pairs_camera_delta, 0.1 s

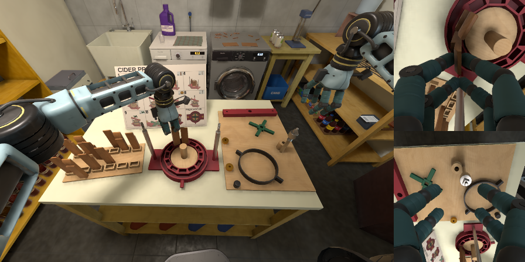R 396 -88 516, -1 68 74, -5 73 -68, 45, tips 19 -30 131, 19 30 131, -19 30 131, -19 -30 131. L -105 -5 594, 0 66 75, 49 66 -57, 2, tips 19 7 130, 19 -11 131, -19 -5 130, -19 5 130. Base. Head -6 48. Camera 1427, 0 -67 -74

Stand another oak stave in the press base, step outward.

R: position x=+0 y=+0 z=+0 grip=-1 thumb thumb_x=+0 thumb_y=-1 thumb_z=+0 index index_x=+0 index_y=+0 index_z=+0 middle middle_x=+0 middle_y=+0 middle_z=+0 ring ring_x=+0 ring_y=+0 ring_z=+0 | L: position x=+0 y=+1 z=+2 grip=-2 thumb thumb_x=+0 thumb_y=-15 thumb_z=-7 index index_x=+0 index_y=+24 index_z=-13 middle middle_x=+0 middle_y=+21 middle_z=-13 ring ring_x=+0 ring_y=-21 ring_z=-13 | base forward=+0 left=+0 turn_left=+0.0
